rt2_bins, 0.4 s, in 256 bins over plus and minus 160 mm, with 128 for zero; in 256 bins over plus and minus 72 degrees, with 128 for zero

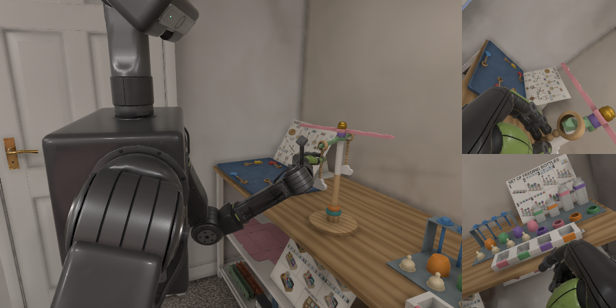R 397 -255 971, 19 85 -49, 98 -19 4, 47, tips 15 4 125, 16 89 126, 6 43 74, -10 40 66, -21 39 60. L 531 390 1103, 92 40 -3, 40 -92 5, 5, tips 14 -36 125, 24 -55 125, 7 -56 125, -10 -43 56, -22 -42 51. Base. Camera 101 -515 1383, 15 95 -27, 99 -15 0

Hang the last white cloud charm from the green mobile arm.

0 128 128 128 128 128 128 131 128 128 128 128 128 128 128 128 128 128 128 128 128 128 128 161 157 128 128 128 128 255 128 128 128 128 128 128 128 128 128 128 128 128 128 128 128 128 128 128
